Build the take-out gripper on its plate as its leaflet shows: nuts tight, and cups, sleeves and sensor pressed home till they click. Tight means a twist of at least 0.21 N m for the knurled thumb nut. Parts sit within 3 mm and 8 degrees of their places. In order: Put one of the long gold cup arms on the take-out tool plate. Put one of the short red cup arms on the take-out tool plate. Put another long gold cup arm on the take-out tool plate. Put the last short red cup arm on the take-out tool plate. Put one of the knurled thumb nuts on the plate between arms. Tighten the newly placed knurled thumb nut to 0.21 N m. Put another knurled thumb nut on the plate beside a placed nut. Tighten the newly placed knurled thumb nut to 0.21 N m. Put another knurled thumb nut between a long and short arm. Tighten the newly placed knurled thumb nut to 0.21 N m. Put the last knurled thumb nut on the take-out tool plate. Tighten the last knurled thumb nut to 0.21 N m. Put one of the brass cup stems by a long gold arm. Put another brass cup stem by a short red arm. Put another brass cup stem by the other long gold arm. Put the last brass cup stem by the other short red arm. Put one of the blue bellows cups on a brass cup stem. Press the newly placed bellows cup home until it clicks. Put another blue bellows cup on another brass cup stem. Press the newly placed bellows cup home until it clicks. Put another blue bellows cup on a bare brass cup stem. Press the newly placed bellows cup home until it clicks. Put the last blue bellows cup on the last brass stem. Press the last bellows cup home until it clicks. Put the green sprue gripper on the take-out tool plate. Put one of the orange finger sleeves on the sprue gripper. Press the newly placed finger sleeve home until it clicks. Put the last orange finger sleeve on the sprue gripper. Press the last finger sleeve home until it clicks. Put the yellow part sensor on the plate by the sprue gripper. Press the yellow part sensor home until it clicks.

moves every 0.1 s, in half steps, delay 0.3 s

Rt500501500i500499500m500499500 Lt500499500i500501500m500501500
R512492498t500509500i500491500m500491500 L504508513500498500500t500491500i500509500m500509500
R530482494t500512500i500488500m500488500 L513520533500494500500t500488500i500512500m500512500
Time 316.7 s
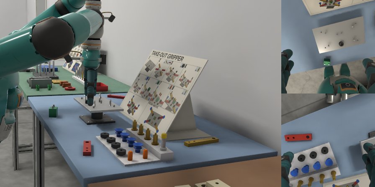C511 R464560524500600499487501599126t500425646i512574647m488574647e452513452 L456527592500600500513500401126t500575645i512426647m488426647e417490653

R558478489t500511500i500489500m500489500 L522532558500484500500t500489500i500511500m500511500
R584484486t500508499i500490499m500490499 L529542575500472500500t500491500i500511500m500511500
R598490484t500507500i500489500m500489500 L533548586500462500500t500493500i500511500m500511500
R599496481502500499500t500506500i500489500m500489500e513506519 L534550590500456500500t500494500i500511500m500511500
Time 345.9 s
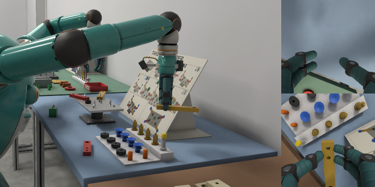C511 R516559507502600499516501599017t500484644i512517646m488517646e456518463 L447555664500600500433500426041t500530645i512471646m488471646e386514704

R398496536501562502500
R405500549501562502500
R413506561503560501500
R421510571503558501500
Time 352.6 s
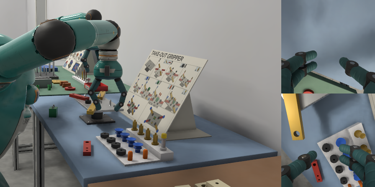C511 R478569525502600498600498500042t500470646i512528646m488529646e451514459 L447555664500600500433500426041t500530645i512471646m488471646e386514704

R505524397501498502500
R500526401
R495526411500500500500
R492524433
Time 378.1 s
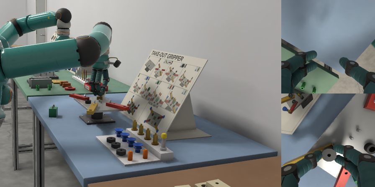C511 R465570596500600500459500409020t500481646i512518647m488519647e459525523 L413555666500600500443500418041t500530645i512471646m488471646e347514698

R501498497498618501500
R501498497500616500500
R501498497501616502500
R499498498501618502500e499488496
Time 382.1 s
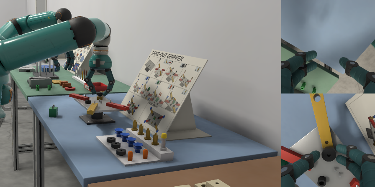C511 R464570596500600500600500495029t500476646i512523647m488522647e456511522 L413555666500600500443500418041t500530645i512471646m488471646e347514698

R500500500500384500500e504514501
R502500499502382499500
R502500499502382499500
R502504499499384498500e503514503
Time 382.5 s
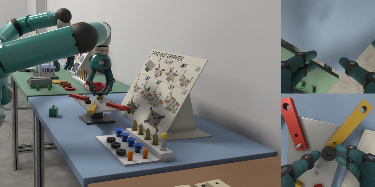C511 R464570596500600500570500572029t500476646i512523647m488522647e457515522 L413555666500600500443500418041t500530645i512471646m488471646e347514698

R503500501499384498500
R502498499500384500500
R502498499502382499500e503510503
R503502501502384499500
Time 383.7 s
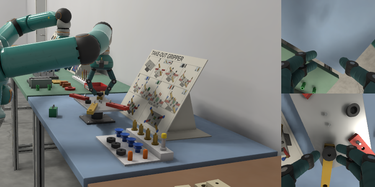C511 R465570596500600500403500476029t500476646i512523647m488522647e459524523 L413555666500600500443500418041t500530645i512471646m488471646e347514698

R500500500500434500500t500505500i500494500m500495500
R502500499500488500500t500502500i500499500m500501500
R502500499500548500500t500507497i500493498m500494498e499490496
R502500499500594500500t500515493i500488495m500488495
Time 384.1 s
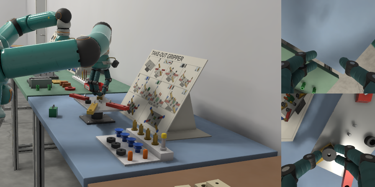C511 R464570596500600500459500409021t500481646i512519647m488519647e460526524 L413555666500600500443500418041t500530645i512471646m488471646e347514698

R501500497500612500500t500515493i500488495m500486495
R501500497500616500500e499488496
R501498497499618503500t500516493i500487495m500486495
R499498498501618502500t500518492i500486494m500485494
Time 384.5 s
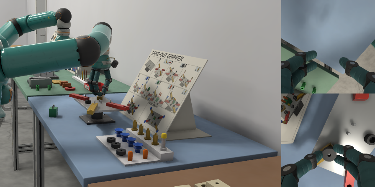C511 R465570596500600500432500426018t500483645i512517647m488518646e459524523 L413555666500600500443500418041t500530645i512471646m488471646e347514698

R499498498500618500500t500519491i500485494m500484494e499488496
R499498498498616501500
R500498500498616501500e497486499
R500498500500616500500
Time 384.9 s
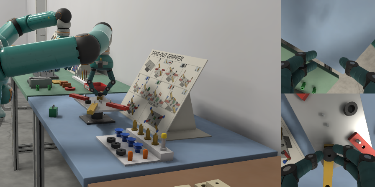C511 R465570596500600500400500503017t500483645i512516646m488517646e459523523 L413555666500600500443500418041t500530645i512471646m488471646e347513698

R500498500500616500500e497484497 Le499498498
R500498500501618502500
R500498500500618500500
R500498500500618500500e495480497
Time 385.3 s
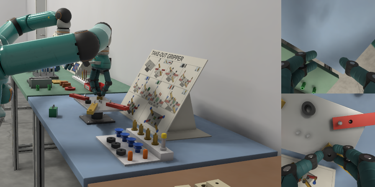C511 R464570595500600500446500584016t500483645i512516646m488517646e459519522 L413555666500600500443500418041t500530645i512471646m488471646e347513698

R500498500500618500500
R501498502500616500500
R501498502501616502500
R501498502501618502500e494480500
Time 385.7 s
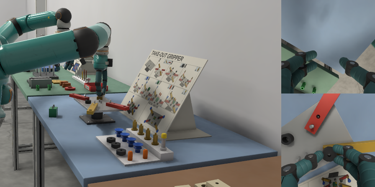C511 R464570595500600500529500596016t500483645i512516646m488517646e458516522 L413555666500600500443500418041t500530645i512471646m488471646e347513698

R501498502500618500500
R501498502500618500500
R501496502500616500500e492480503
R503496501500616500500
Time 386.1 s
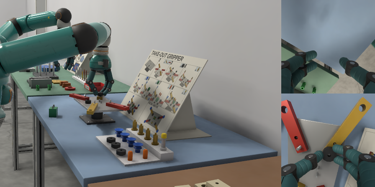C511 R464570596500600500586500551016t500483645i512516646m488517646e457514522 L413555666500600500443500418041t500530645i512471646m488471646e347513698

R503498501501618502500
R503498501501618502500e492480503
R503496501500616500500
R503496501498608501500t500514494i500489496m500488496
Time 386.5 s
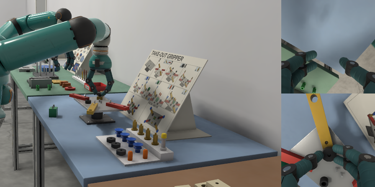C511 R464570596500600500595500468016t500483645i512516646m488517646e456510522 L413555666500600500443500418041t500530645i512471646m488471646e347513698

R501496502500566500500t500505499i500496499m500496499
R500496500500522500500t500499500i500501500m500501500
R500496500500500500500t500498500i500502500m500502500
Rt500497499i500503499m500503499
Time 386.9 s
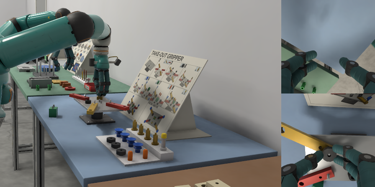C511 R464570596500600500533500406017t500483645i512516646m488517646e454506523 L413555666500600500443500418041t500530645i512471646m488471646e347513698

Rt500497499i500503499m500503499
Ri500503500
R500502500500492500500t500499500i500502500
R497502499500452500500t500499500i500502500e502504499
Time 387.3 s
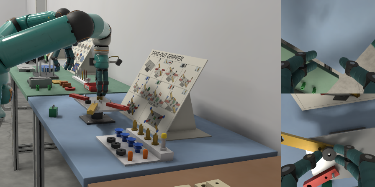C511 R464570596500600500530500405022t500480645i512519647m488520647e454506523 L413555666500600500443500418041t500530645i512471646m488471646e347513698

R497502499502408499500t500499501m500501501
R499500498502388499500t500498501
R499500498500384500500i500501501e506514498
R499500498499382498500
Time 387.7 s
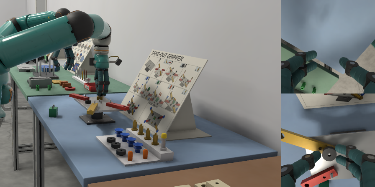C511 R464570596500600500544500410027t500478644i512521646m488522646e454507523 L413555666500600500443500418041t500530645i512471646m488471646e347513698

R499500498500384500500
R499502498500384500500
R501502497500384500500e506516498
R501500497499382498500
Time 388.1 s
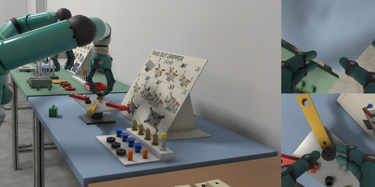C511 R464570596500600500599500484030t500476645i512523647m488523647e456511522 L413555666500600500443500418041t500530645i512471646m488471646e347513698

R501498497502382499500
R499502498500384500500e504514501
R502500499499384498500 Le503506501
R503500501502382499500
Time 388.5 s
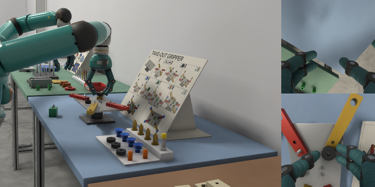C511 R464570596500600500583500555030t500476645i512523647m488523647e457514522 L413555666500600500443500418041t500530645i512471646m488471646e347513698

R502502499500384500500e504516499
R502498499501384497500
R503500501501382497500e503512503
R503500501500382500500
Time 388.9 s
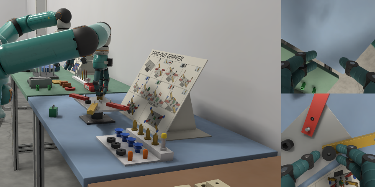C511 R464570595500600500501500600030t500476645i512523647m488523647e458518522 L413555666500600500443500418041t500530645i512471646m488471646e347514698

R501502502500384500500e501508504
R501502502500384500500
R500500500499384498500
R500500500501384497500
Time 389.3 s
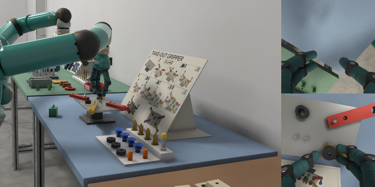C511 R465570596500600500425499566030t500476645i512523647m488523647e459521522 L413555666500600500443500418041t500530645i512471646m488471646e347513698

R499498503502382499500e501508504
R499500503500382500500
R499500503499384498500t500504500i500495500m500496500e500504506
R499502503501384497500t500505500i500494500m500495500
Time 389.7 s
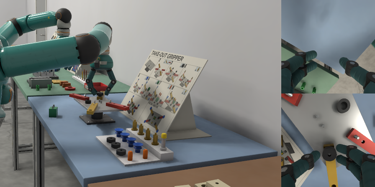C511 R465570596500600500400500498030t500476645i512523647m488523647e459523523 L413555666500600500443500418041t500530645i512471646m488471646e347513698

R498500501502392499500i500494500m500495500
R500498500500434500500t500505500i500497500m500495500
R500500500500486500500t500500501i500499499m500495500
R502500499500548500500t500504499i500495499m500497499e499488496
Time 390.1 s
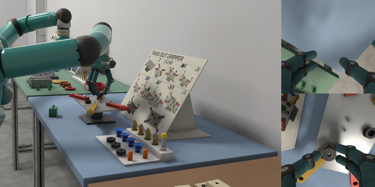C511 R465570596500600500437500423024t500479645i512520647m488520647e459525524 L413556666500600500443500418041t500530645i512471646m488471646e347514698

R502500499500594500500t500512495i500489496m500491496
R502500499500612500500t500520491i500484494m500485494
R502500499500616500500t500521490i500484493m500484493
R501498497499618503500i500483493m500483493e498488494
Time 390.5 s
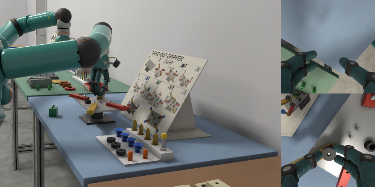C511 R465570596500600500448500414020t500481646i512518647m488518647e459525523 L413555666500600500443500418041t500530645i512471646m488471646e347514698

R499498498499618503500
R499498498500618500500i500484494
R499498498500616500500e501488496
R499498498500616500500
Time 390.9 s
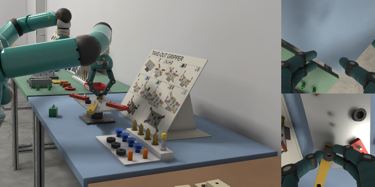C511 R465570596500600500402500482016t500483645i512516646m488517646e459523523 L413555666500600500443500418041t500530645i512471646m488471646e347514698

R500498500499616503500e496484499
R500498500499618503500
R500498500500618500500
R498498501500616500500e496484495
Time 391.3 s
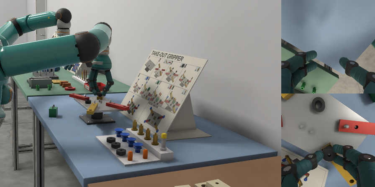C511 R465570596500600500422500562016t500483645i512516646m488517646e459521522 L413555666500600500443500418041t500530645i512471646m488471646e347513698

R498498501500618500500
R500498500500618500500
R500498500499616503500e495484497
R501498502499616503500
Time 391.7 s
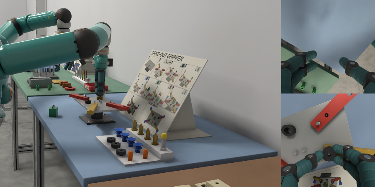C511 R464570595500600500507500600016t500483645i512516646m488516646e458517522 L413555666500600500443500418041t500530645i512471646m488471646e347513698

R499496503500618500500
R501496502500618500500e494480500
R501498502501618502500
R501496502500618500500
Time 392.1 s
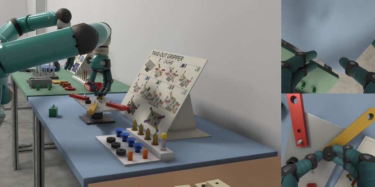C511 R464570596500600500580500560016t500483645i512516646m488516646e457514522 L413555666500600500443500418041t500530645i512471646m488471646e347514698

R501496502498616501500e492482503
R501498502501616502500
R501496502501618502500e491476503
R501496502500616500500
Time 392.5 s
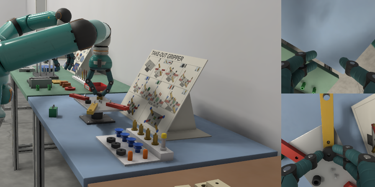C511 R464570596500600500599500488016t500483645i512516646m488516646e456512522 L413555666500600500443500418041t500530645i512471646m488471646e347513698

R501496502498608501500t500516494i500488496m500488496
R501496502500566500500t500505498i500496499m500496499
Rt500499500i500501500m500501500
R500496500500500500500t500498500i500502500m500502500
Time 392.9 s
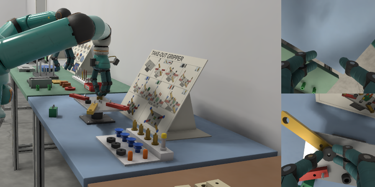C511 R464570596500600500556500417016t500483645i512516646m488516646e455507523 L413555666500600500443500418041t500530645i512471646m488471646e347513698

Rt500497499i500503499m500502499
Rt500496499i500503499m500503499
Rt500497500i500503499
R500502500500492500500i500502500m500502500
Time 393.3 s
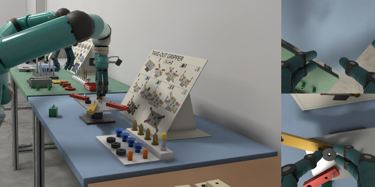C511 R464570596500600500531500405021t500481645i512518647m488519647e454506523 L413555666500600500443500418041t500530645i512471646m488471646e347513698

R497502499500452500500i500502500e502504499
R497502499500408500500t500499500
R499502498500388500500m500501500
R499502498502384499500t500499500i500501500e508518493
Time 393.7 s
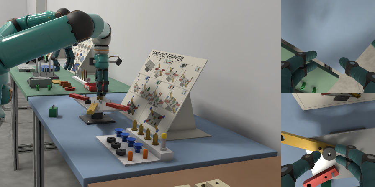C511 R464570596500600500533500406027t500477645i512521646m488522646e454506523 L413555666500600500443500418041t500530645i512471646m488471646e347513698

R499500498502384499500
R499500498499384498500
R499502498499382498500e506516498
R499500498500382500500
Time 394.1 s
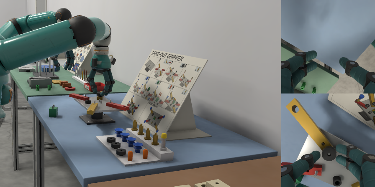C511 R464570596500600500588500453029t500477645i512522646m488522646e456510522 L413555666500600500443500418041t500530645i512471646m488471646e347514698

R501500497500384500500
R501500497500384500500e504514501
R502500499502384499500
R502500499501384497500
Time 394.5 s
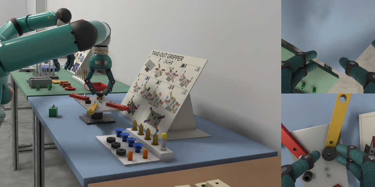C511 R464570596500600500593500537029t500477645i512523646m488523646e457513522 L413555666500600500443500418041t500530645i512471646m488471646e347513698

R502500499499382498500e504516499
R502500499499382498500
R503500501500384500500e502510499
R502502499500384500500
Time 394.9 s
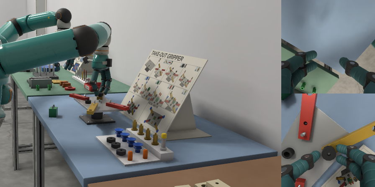C511 R464570595500600501533499594029t500477645i512523646m488523646e458517521 L413555666500600500443500418041t500530645i512471646m488471646e347513698

R502500499500384500500
R501500502500384500500e503512503
R501500502501384497500
R501500502501382497500e501506504
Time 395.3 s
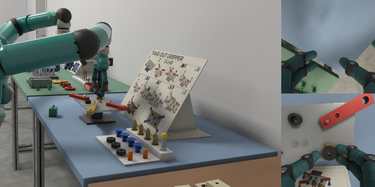C511 R465570595500600500441500581029t500477645i512523646m488523646e459521522 L413555666500600500443500418041t500530645i512471646m488471646e347513698

R501500502500382500500
R499500503500384500500
R499500503502384499500e501508504
R499500503501384497500t500503500i500497500m500497500
